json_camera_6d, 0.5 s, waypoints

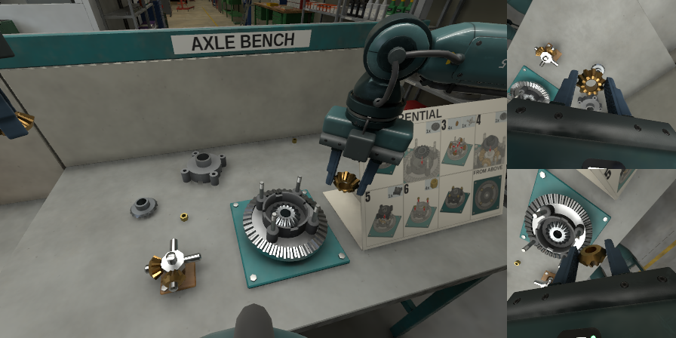R 161 22 387, 1 77 64, 87 32 -39, 42. L -335 -65 309, 0 77 64, -71 -45 55, 42. Base. Camera 474, 0 -77 -64
{"right": {"position": [0.161, 0.022, 0.387], "rotation": [0.501, -0.558, 0.662, 0.866, 0.318, -0.387], "gripper": 0.042}, "left": {"position": [-0.335, -0.065, 0.309], "rotation": [-0.707, 0.451, -0.545, -0.708, -0.448, 0.547], "gripper": 0.042}, "base": [0.000, 0.000, 0.000]}

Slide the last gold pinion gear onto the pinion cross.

{"right": {"position": [0.161, 0.022, 0.387], "rotation": [0.501, -0.559, 0.661, 0.866, 0.320, -0.385], "gripper": 0.032}, "left": {"position": [-0.335, -0.066, 0.308], "rotation": [-0.707, 0.450, -0.546, -0.707, -0.449, 0.546], "gripper": 0.033}, "base": [-0.011, 0.025, 0.292]}
